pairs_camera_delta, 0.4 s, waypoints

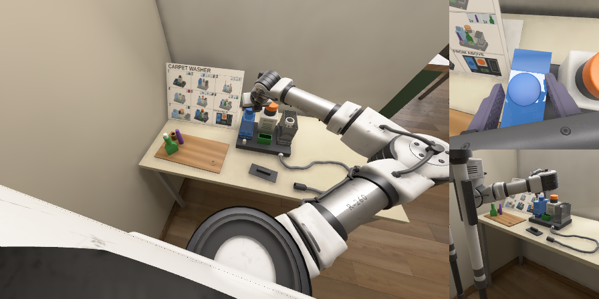R 119 -193 691, -7 4 100, 99 -10 8, 55. Base. Camera 1379, 0 -60 -80

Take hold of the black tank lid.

position x=+1 y=-5 z=-8 rotation rx=+0.1 ry=+0.0 rz=+0.0
